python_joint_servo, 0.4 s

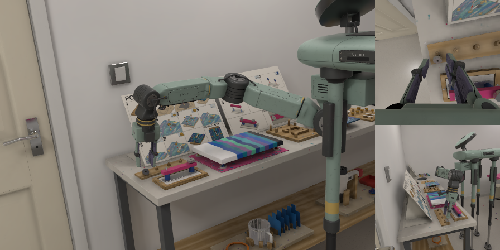R joints -34 111 -99 61 -82 92 103, 547 589 65, 24 3 -97, -14 -99 -7, 39. Torso joints 580. Base. Camera -660 1100 539, 83 -48 -26, -52 -85 -9
arm.servo_j([-0.602, 1.938, -1.722, 1.073, -1.427, 1.604, 1.798])
arm.gripper.move(0.039)
torso.move(0.580)
base.move(0.000, 0.000, 0.000)

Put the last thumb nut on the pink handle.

arm.servo_j([-0.599, 1.908, -1.747, 1.103, -1.454, 1.568, 1.823])
arm.gripper.move(0.034)
